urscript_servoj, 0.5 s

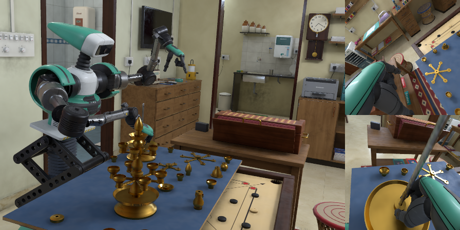R joints 84 37 -89 122 62 -47 46, 372 92 110, -28 26 -93, 64 77 2, 9, tips 15 31 124, 15 66 125, 7 45 62, -10 43 56, -22 41 51. L joints 101 70 -33 113 85 -111 36, 441 321 459, 0 0 -100, -100 0 0, 72, tips 15 12 123, 16 -106 124, 6 -43 74, -10 -40 66, -21 -39 60. Torso joints 154. Base. Camera 1075 -1380 581, -34 92 -20, 93 36 6
servoj([1.4699, 0.6387, -1.5532, 2.1345, 1.0790, -0.8154, 0.8078]) # right
rq_move(230) # right
set_thumb([0.015, 0.031, 0.124]) # right
set_index([0.015, 0.066, 0.125]) # right
set_middle([0.007, 0.045, 0.062]) # right
set_ring([-0.010, 0.043, 0.056]) # right
set_little([-0.022, 0.041, 0.051]) # right
servoj([1.7609, 1.2297, -0.5823, 1.9768, 1.4874, -1.9407, 0.6219]) # left
rq_move(64) # left
set_thumb([0.015, 0.012, 0.123]) # left
set_index([0.016, -0.106, 0.124]) # left
set_middle([0.006, -0.043, 0.074]) # left
set_ring([-0.010, -0.040, 0.066]) # left
set_little([-0.021, -0.039, 0.060]) # left
set_torso([0.154])
set_base([0.000, 0.000, 0.0000])

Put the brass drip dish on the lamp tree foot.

servoj([1.4466, 0.6366, -1.5650, 2.1218, 1.0498, -0.7986, 0.8050]) # right
rq_move(255) # right
set_thumb([0.018, 0.055, 0.115]) # right
set_index([0.019, 0.042, 0.116]) # right
set_middle([0.007, 0.044, 0.063]) # right
set_ring([-0.011, 0.043, 0.055]) # right
set_little([-0.021, 0.041, 0.051]) # right
servoj([1.7592, 1.2312, -0.5825, 1.9779, 1.4879, -1.9393, 0.6219]) # left
rq_move(65) # left
set_ring([-0.010, -0.040, 0.067]) # left
set_little([-0.022, -0.039, 0.060]) # left
set_base([0.000, 0.000, 0.0003])
